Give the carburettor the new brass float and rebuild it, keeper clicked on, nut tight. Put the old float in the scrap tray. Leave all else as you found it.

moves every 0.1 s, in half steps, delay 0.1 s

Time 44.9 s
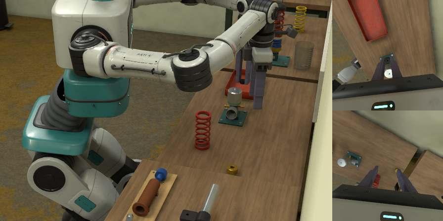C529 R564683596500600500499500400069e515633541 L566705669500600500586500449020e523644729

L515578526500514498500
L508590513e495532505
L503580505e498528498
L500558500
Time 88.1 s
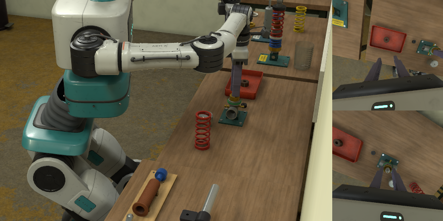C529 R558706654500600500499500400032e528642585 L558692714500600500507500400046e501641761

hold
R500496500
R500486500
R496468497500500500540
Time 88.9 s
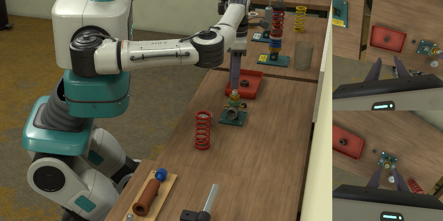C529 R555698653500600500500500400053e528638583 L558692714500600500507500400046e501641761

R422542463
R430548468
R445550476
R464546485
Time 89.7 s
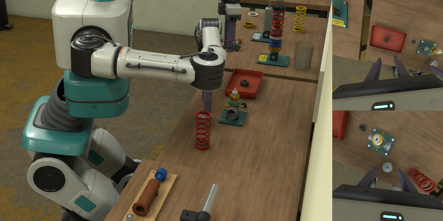C529 R534714643500600500499500400073e526647568 L558692714500600500507500400046e501641761

hold
hold
R500512500500500500489
R500526500
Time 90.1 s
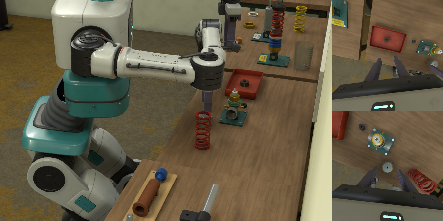C529 R534714643500600500500500400073e526647568 L558692714500600500507500400046e501641761

R500538500
R500542500
R500538500
R502530500
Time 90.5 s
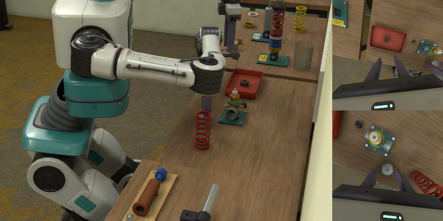C529 R534722643500600500499500400062e526651569 L558692714500600500507500400046e501641761

R500516500
hold
R500500500
R500500500500500500480
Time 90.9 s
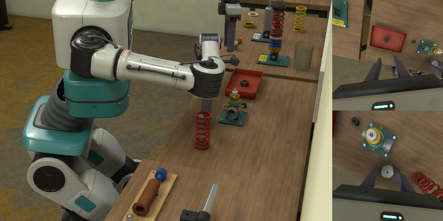C529 R534726643500600500500500400062e526653569 L558692714500600500507500400046e501641761

hold
hold
hold
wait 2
R500488500500500500495
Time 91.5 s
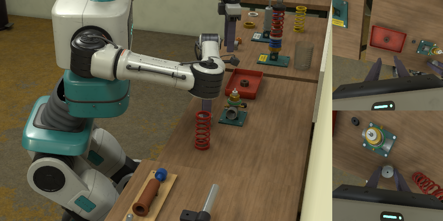C529 R534726643500600500500500400046e526653569 L558692714500600500507500400046e501641761

R500474500
R500450500
R502430500
R511414506
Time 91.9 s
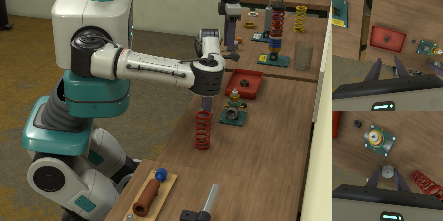C529 R534720643500600500500500400046e526650568 L558692714500600500507500400046e501641761

R525412511
R546422520
R563438529
R574452534
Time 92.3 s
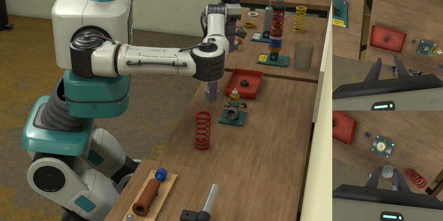C529 R540701646500600500500500400046e527641572 L558692714500600500507500400046e501641761

R576464535
R563488529
R544512520
R523524509
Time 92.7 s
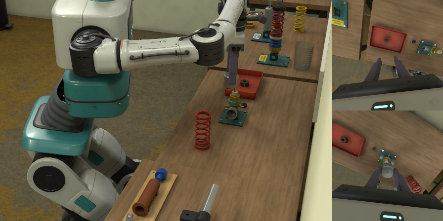C529 R555694653499600500500500400046e527636584 L558692714500600500507500400046e501641761

R508526503
R500516500
hold
R500500500
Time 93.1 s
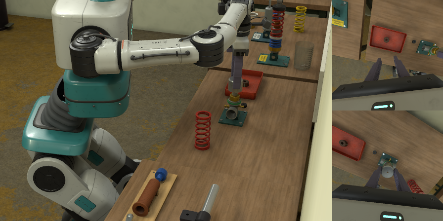C529 R558699654500600500500500400046e527638586 L558692714500600500507500400046e501641761

hold
R500502500
R500508500
R500514500
R500518500
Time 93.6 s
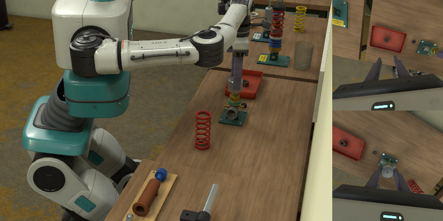C529 R558699654500600500500500400046e527639586 L558692714500600500507500400046e501641761

R500520500
R500522500
R500522500
R500520500
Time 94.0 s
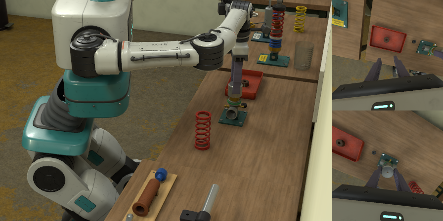C529 R558704654500600500500500400046e528641585 L558692714500600500507500400046e501641761

R500520500
R500518500
R500512500
R502506500
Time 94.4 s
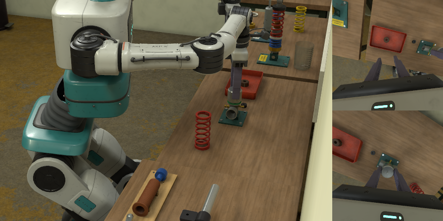C529 R558708654500600500500500400046e528643585 L558692714500600500507500400046e501641761

hold
hold
R500500500
hold
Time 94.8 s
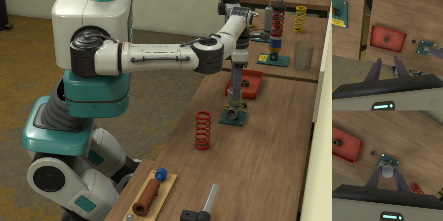C529 R558709654500600500500500400046e528643585 L558692714500600500507500400046e501641761

hold
hold
R500500500500500500514
hold
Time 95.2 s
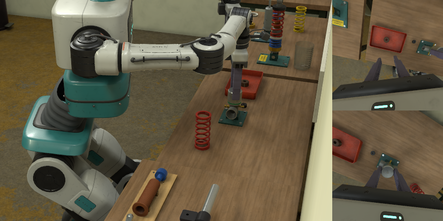C529 R558709654500600500500500400046e528643585 L558692714500600500507500400046e501641761

hold
hold
hold
R500490500 L501504494500496500500
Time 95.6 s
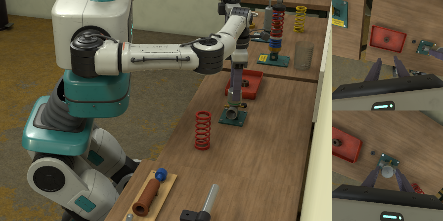C529 R558709654500600500500500400060e528643585 L558692714500600500507500400046e501641761

R500476500 L504508486500492500500
R500450498 L508514473500484500500
R501424494500500500530 L511522461500476500500
R504420468 L515528452500470500500
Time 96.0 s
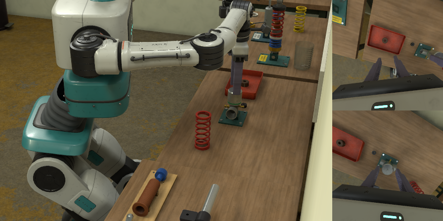C529 R558701654500600500500500400060e528640585 L559694710500600500516500401046e503641759

R506432438 L515532446500466500500
R510456413 L516532442500464500500
R512476399 L516532442500464500500
R513488393 L518532444500464498500
